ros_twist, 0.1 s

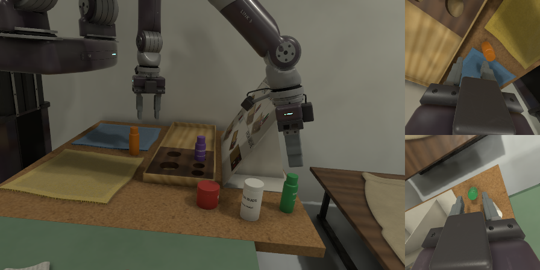R 666 -239 918, 28 -7 -96, -26 -97 -1, 44. L 271 44 909, 0 1 -100, -92 -40 0, 44. Base. Camera 471 -805 1134, -2 95 -31, 100 5 8

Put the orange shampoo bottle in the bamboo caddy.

right_twist: {linear: {x: 0.009, y: 0.001, z: -0.026}, angular: {x: 0.01, y: 0.04, z: -0.01}}
right_gripper: {position: 0.044}
left_twist: {linear: {x: -0.068, y: -0.059, z: -0.013}, angular: {x: 0.01, y: 0.00, z: -0.70}}
left_gripper: {position: 0.044}
cmd_vel: {linear: {x: 0.000, y: 0.000}, angular: {z: 0.00}}
